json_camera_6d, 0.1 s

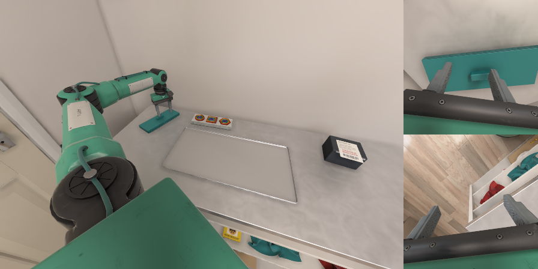R 578 318 62, 0 76 65, -67 -49 56, 110. L -222 -136 889, 0 76 65, -82 37 -43, 64. Base. Head 48 41. Camera 547, 0 -76 -65
{"right": {"position": [0.578, 0.318, 0.062], "rotation": [-0.742, 0.438, -0.507, -0.670, -0.485, 0.561], "gripper": 0.110}, "left": {"position": [-0.222, -0.136, 0.889], "rotation": [0.568, 0.532, -0.628, -0.823, 0.369, -0.432], "gripper": 0.064}, "base": [0.000, 0.000, 0.000], "head": [0.836, 0.712]}

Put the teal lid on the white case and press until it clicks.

{"right": {"position": [0.578, 0.318, 0.062], "rotation": [-0.742, 0.439, -0.507, -0.670, -0.486, 0.561], "gripper": 0.110}, "left": {"position": [-0.246, -0.135, 0.892], "rotation": [0.689, 0.473, -0.549, -0.724, 0.445, -0.527], "gripper": 0.064}, "base": [0.000, 0.000, 0.000], "head": [0.835, 0.712]}
